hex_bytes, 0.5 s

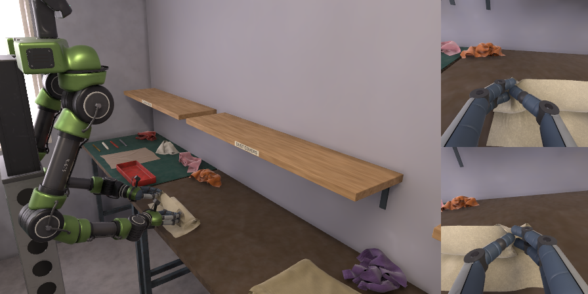R -184 763 1295, 79 25 57, 58 0 -81, 0, tips 0 -8 145, 12 3 148, -12 5 147. L -299 764 1499, 88 25 41, 43 0 -90, 0, tips 0 0 144, 12 -6 148, -12 -13 143. Base. Camera 1607, 0 33 94, 100 0 0

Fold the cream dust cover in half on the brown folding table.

85D81E9208027C5806FFF80080080080080080080080080084B7D791580F7A57F9FFF800800800800800800800800800800800800
